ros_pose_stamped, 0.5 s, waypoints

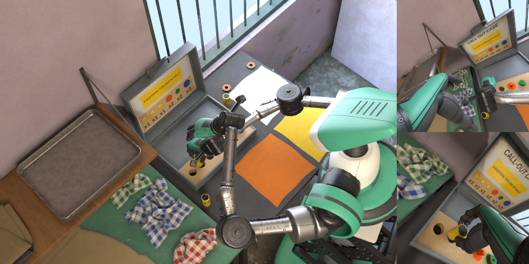R 618 72 103, 0 -1 -100, 96 -28 0, 25, tips 15 26 124, 24 65 126, 6 65 125, -10 43 56, -22 42 51. L 513 124 395, 0 0 -100, -100 0 0, 96, tips 15 12 123, 21 -106 124, 4 -106 125, -13 -107 122, -28 -104 102. Base. Camera 13 838 1751, 33 -44 -83, -87 -48 -10
right_pose: {position: {x: 0.6178, y: 0.0716, z: 0.1030}, orientation: {x: 0.800, y: 0.600, z: -0.003, w: 0.003}}
right_gripper: {position: 0.0247}
right_thumb: {thumb_x: 0.0154, thumb_y: 0.0256, thumb_z: 0.1242}
right_index: {index_x: 0.0241, index_y: 0.0650, index_z: 0.1257}
right_middle: {middle_x: 0.0061, middle_y: 0.0654, middle_z: 0.1253}
right_ring: {ring_x: -0.0102, ring_y: 0.0427, ring_z: 0.0556}
right_little: {little_x: -0.0218, little_y: 0.0417, little_z: 0.0510}
left_pose: {position: {x: 0.5126, y: 0.1245, z: 0.3946}, orientation: {x: 0.707, y: -0.707, z: -0.001, w: 0.001}}
left_gripper: {position: 0.0960}
left_thumb: {thumb_x: 0.0151, thumb_y: 0.0120, thumb_z: 0.1231}
left_index: {index_x: 0.0211, index_y: -0.1056, index_z: 0.1242}
left_middle: {middle_x: 0.0040, middle_y: -0.1062, middle_z: 0.1253}
left_ring: {ring_x: -0.0125, ring_y: -0.1069, ring_z: 0.1215}
left_little: {little_x: -0.0281, little_y: -0.1044, little_z: 0.1022}
base: {forward: 0.0000, left: 0.0000, turn_left: 0.000}

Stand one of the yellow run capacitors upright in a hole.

right_pose: {position: {x: 0.6145, y: 0.0653, z: 0.0998}, orientation: {x: 0.800, y: 0.600, z: -0.002, w: 0.003}}
right_gripper: {position: 0.0096}
right_thumb: {thumb_x: 0.0161, thumb_y: 0.0392, thumb_z: 0.1208}
right_index: {index_x: 0.0228, index_y: 0.0578, index_z: 0.1235}
right_middle: {middle_x: 0.0059, middle_y: 0.0591, middle_z: 0.1231}
right_ring: {ring_x: -0.0105, ring_y: 0.0422, ring_z: 0.0560}
right_little: {little_x: -0.0210, little_y: 0.0408, little_z: 0.0518}
left_pose: {position: {x: 0.5124, y: 0.1243, z: 0.3948}, orientation: {x: 0.707, y: -0.707, z: 0.000, w: 0.001}}
base: {forward: 0.0002, left: -0.0002, turn_left: 0.000}
